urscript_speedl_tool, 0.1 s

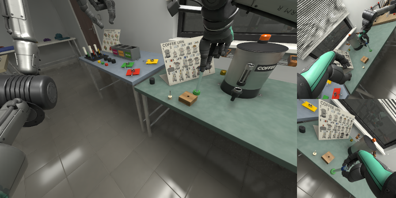R 181 165 362, 0 100 -1, 56 0 83, 8, tips 15 34 124, 24 59 125, 6 55 125, -10 43 56, -22 42 51. L -140 9 420, 24 97 9, -91 26 -33, 20, tips 15 -30 124, 24 -64 126, 7 -64 125, -10 -40 66, -21 -39 59. Base. Head 20 24. Camera 1181, -6 63 77, 100 9 0

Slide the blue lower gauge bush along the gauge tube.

speedl(in_tool([0.000, 0.000, 0.000, 0.00, 0.00, 0.00]), a=5) # right
rq_move(255) # right
set_thumb([0.000, 0.000, 0.000]) # right
set_index([0.000, 0.000, 0.000]) # right
set_middle([0.000, 0.000, 0.000]) # right
set_ring([0.000, 0.000, 0.000]) # right
set_little([0.000, 0.000, 0.000]) # right
speedl(in_tool([0.000, 0.000, 0.000, 0.00, 0.00, 0.00]), a=5) # left
rq_move(203) # left
set_thumb([0.000, 0.000, 0.000]) # left
set_index([0.000, 0.000, 0.000]) # left
set_middle([0.000, 0.000, 0.000]) # left
set_ring([0.000, 0.000, 0.000]) # left
set_little([0.000, 0.000, 0.000]) # left
set_base([0.111, 0.014, -0.53])
set_head([0.00, 0.00])
